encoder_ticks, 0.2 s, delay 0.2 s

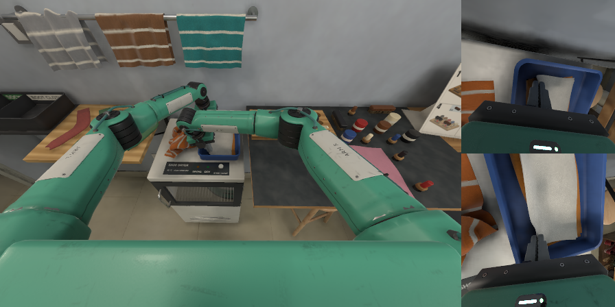R joints 79 -6 -98 67 -109 92 -105, 605 105 810, 13 -26 -96, -1 -97 26, 3. L joints 77 14 -86 45 89 -67 30, 807 103 809, 13 -25 -96, -1 -97 25, 2. Torso joints 599. Base. Head 0 52. Camera 132 1 1383, 61 0 -79, 0 -100 0
2945,1980,937,2815,803,3098,854,3,2922,2210,1070,2565,3062,1283,2386,2,599,0,0,2048,2050,2639

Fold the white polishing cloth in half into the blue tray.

2945,1980,937,2814,803,3098,853,16,2921,2208,1070,2561,3063,1283,2383,16,599,0,0,2048,2050,2639
